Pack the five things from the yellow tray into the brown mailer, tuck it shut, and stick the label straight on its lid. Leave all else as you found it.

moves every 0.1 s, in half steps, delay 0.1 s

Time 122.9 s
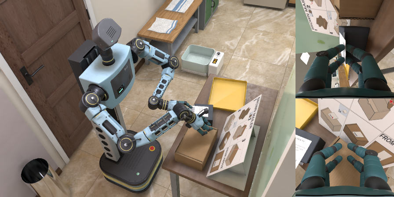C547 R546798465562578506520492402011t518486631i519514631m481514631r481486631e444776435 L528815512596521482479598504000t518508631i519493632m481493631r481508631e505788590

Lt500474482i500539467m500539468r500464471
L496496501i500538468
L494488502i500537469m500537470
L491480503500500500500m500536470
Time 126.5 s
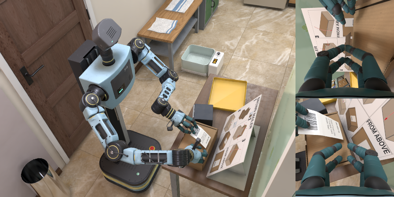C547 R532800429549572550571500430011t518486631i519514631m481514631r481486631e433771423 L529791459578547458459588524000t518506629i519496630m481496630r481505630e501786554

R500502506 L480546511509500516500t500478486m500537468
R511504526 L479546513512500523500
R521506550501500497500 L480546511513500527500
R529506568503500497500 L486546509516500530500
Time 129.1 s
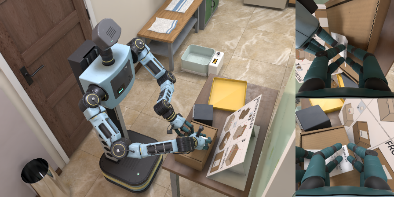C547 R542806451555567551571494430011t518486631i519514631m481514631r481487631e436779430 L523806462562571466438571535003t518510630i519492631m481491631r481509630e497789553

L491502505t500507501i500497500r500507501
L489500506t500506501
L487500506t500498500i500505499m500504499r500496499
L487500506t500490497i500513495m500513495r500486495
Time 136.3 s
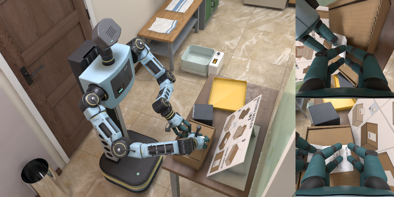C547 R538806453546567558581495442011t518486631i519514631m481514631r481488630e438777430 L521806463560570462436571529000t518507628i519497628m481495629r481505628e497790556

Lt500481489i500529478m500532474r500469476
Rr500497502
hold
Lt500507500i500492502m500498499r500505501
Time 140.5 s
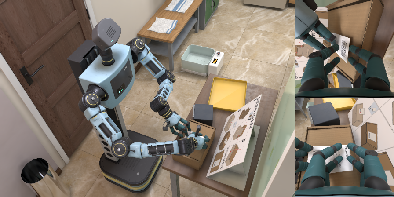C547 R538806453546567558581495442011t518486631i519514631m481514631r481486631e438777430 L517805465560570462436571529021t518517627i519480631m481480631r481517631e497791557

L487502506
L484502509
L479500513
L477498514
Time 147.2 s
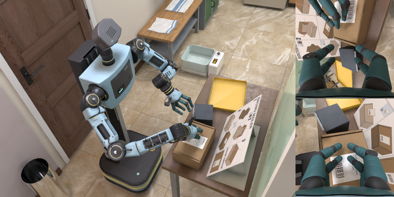C547 R530804467545573551577497436011t518486631i519514631m481514631r481486631e432779428 L522792495560570462435571529050t518533631i519467631m481467631r481533631e503791581

R486524509
R494516502
hold
hold
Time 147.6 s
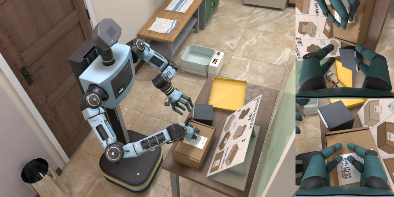C547 R527807469545573552577497437011t518486631i519514631m481514631r481486631e429781427 L522792495560570462435571529050t518533631i519467631m481467631r481533631e503791581

hold
R495484497t500488500i500512500m500513500r500486500 L498498507
R489464491t500481500i500519500m500523500r500476500 L498494513
R478446480m500523500 L497490518
R464444468m500511500r500490500 L497488518
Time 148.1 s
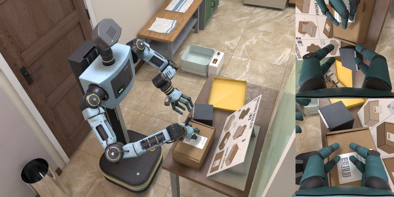C547 R526804468545573552577497437037t518473631i519526631m481528631r481471631e428780426 L522792496560571462435570529050t518533631i519467631m481467631r481533631e503791582

R448450452m500502500r500498500 L497488518
R438456441m500498500r500502500 L497490518
R431460432m500498500 L497490518
R426462430r500501500 L498490520
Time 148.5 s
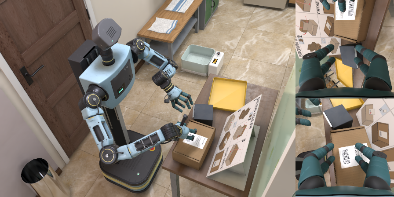C547 R518795460545573552577497437049t518467631i519533631m481534631r481466631e420777420 L522789499560570461435571529050t518533631i519467631m481467631r481533631e503790584

R425464426 L498488520
R426466430 L497488518
R447476450
R470488474
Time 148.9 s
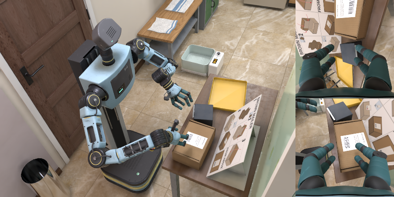C547 R508790449546572552577497436049t518467631i519533631m481534631r481467631e411774416 L522788502560570461436571529050t518533631i519467631m481467631r481533631e503790586

L499500504
hold
hold
hold
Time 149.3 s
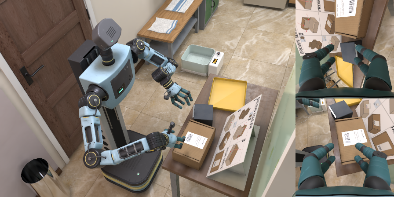C547 R504788446545573552578497437049t518467631i519533631m481534631r481467631e407773415 L522787502560570462435571529050t518533631i519467631m481467631r481533631e503790586

hold
hold
hold
L497500503
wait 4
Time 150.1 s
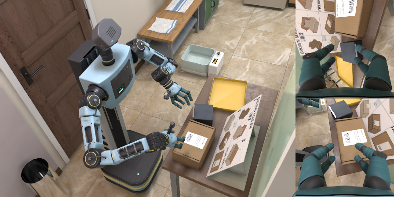C547 R504788446545573552578497437049t518467631i519533631m481534631r481467631e408773415 L522787503560570462435571529050t518533631i519467631m481467631r481533631e503790586

hold
hold
hold
hold
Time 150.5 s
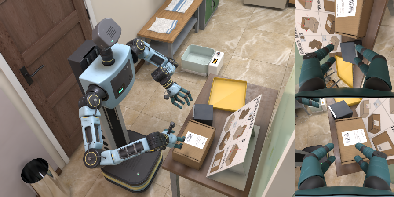C547 R504788446545573552578497437049t518467631i519533631m481534631r481467631e408773415 L522787503560571462435571529050t518533631i519467631m481467631r481533631e503790586

hold
hold
hold
hold
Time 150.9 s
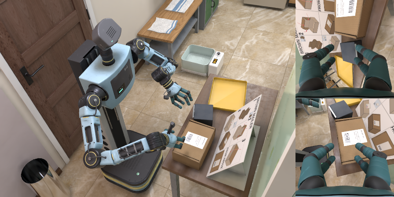C547 R504788446545573552578497437049t518467631i519533631m481534631r481467631e408773415 L522787503560571462435571529050t518533631i519467631m481467631r481533631e503790586

done
